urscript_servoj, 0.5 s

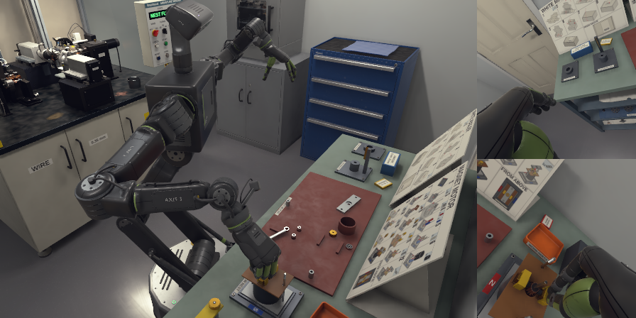R joints 120 112 -118 116 56 -66 38, 346 -547 117, -1 -5 -100, 88 -47 2, 0, tips 14 40 125, 17 50 125, 6 43 71, -10 40 63, -22 40 57. L joints 80 82 -38 137 90 -98 52, 330 305 306, 0 0 -100, -100 0 0, 96, tips 15 12 123, 21 -106 124, 4 -106 125, -13 -107 122, -28 -104 102. Torso joints 436. Base. Camera 376 -1083 775, -13 84 -53, 99 15 -1
servoj([2.1025, 1.9492, -2.0598, 2.0328, 0.9742, -1.1528, 0.6681]) # right
rq_move(255) # right
set_thumb([0.014, 0.040, 0.125]) # right
set_index([0.017, 0.050, 0.125]) # right
set_middle([0.006, 0.043, 0.071]) # right
set_ring([-0.010, 0.040, 0.063]) # right
set_little([-0.022, 0.040, 0.057]) # right
servoj([1.4016, 1.4366, -0.6592, 2.3828, 1.5778, -1.7129, 0.9009]) # left
rq_move(0) # left
set_thumb([0.015, 0.012, 0.123]) # left
set_index([0.021, -0.106, 0.124]) # left
set_middle([0.004, -0.106, 0.125]) # left
set_ring([-0.013, -0.107, 0.122]) # left
set_little([-0.028, -0.104, 0.102]) # left
set_torso([0.436])
set_base([0.000, 0.000, 0.0000])

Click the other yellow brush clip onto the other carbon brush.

servoj([2.0935, 1.9493, -2.0909, 2.0217, 0.9632, -1.1273, 0.6752]) # right
set_thumb([0.015, 0.044, 0.124]) # right
set_index([0.017, 0.049, 0.125]) # right
set_middle([0.006, 0.043, 0.068]) # right
set_ring([-0.010, 0.041, 0.061]) # right
set_little([-0.021, 0.041, 0.055]) # right
servoj([1.4067, 1.4195, -0.6606, 2.3795, 1.5729, -1.7269, 0.9079]) # left
set_base([0.000, 0.000, 0.0004])
